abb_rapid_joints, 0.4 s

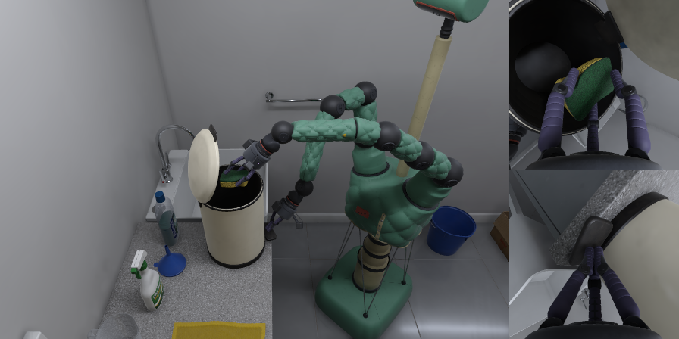R joints 8 -9 85 70 -116 26 145, 566 -267 942, 61 -24 -75, 67 66 33, 2. L joints -41 65 -10 49 -22 44 -80, 691 -315 1295, 58 -43 -70, 56 -41 72, 55. Torso joints 298. Camera 1254 438 2114, -50 -57 -65, -73 68 -4
T_ROB_R: MoveAbsJ [7.7,-9.3,84.5,70.1,-116.0,26.5,145.3], vmax, fine, tool0;
T_ROB_R: g_MoveTo 1.8;
T_ROB_L: MoveAbsJ [-41.3,65.4,-10.4,48.9,-21.8,44.2,-80.4], vmax, fine, tool0;
T_ROB_L: g_MoveTo 55.0;
Set_torso [297.6];

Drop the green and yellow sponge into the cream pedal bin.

T_ROB_R: MoveAbsJ [8.1,-8.0,84.9,69.2,-116.2,26.3,145.2], vmax, fine, tool0;
T_ROB_R: g_MoveTo 0.4;
T_ROB_L: MoveAbsJ [-41.2,66.6,-10.5,47.3,-21.5,44.2,-80.8], vmax, fine, tool0;
T_ROB_L: g_MoveTo 53.9;
